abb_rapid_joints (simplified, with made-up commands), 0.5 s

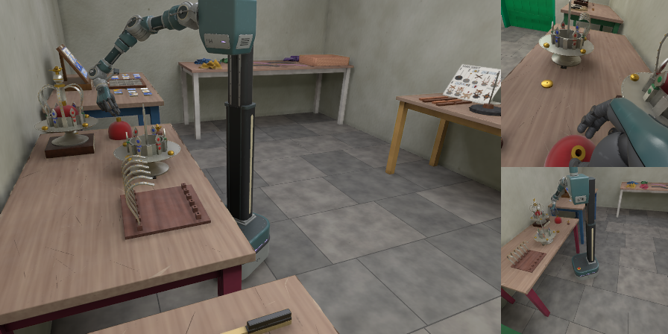R joints 15 82 -66 58 -20 68 84, 269 -513 861, -30 33 -90, 75 66 -1, 35, tips 15 22 124, 23 72 125, 6 72 125, -10 40 66, -22 39 59. Torso joints 818. Base. Camera 1279 979 1308, -76 -51 -40, -56 83 3
MoveAbsJ [15.1,82.0,-65.9,57.9,-20.4,68.4,84.4], v10, fine, tool0;
g_MoveTo 35.0;
Set_thumb [14.7,21.6,124.0];
Set_index [23.3,71.6,125.1];
Set_middle [6.0,71.6,125.1];
Set_ring [-10.1,40.2,66.1];
Set_little [-21.6,38.8,59.4];
Set_torso [817.9];
Set_base [0.0,0.0,0.0];

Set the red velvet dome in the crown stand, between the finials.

MoveAbsJ [14.8,77.1,-65.7,51.9,-20.5,69.2,81.7], v60, fine, tool0;
g_MoveTo 35.1;
Set_thumb [14.9,21.5,124.1];
Set_middle [6.4,71.6,125.0];
Set_ring [-10.2,40.7,65.4];
Set_little [-20.9,39.3,59.4];
Set_base [0.0,0.2,0.0];
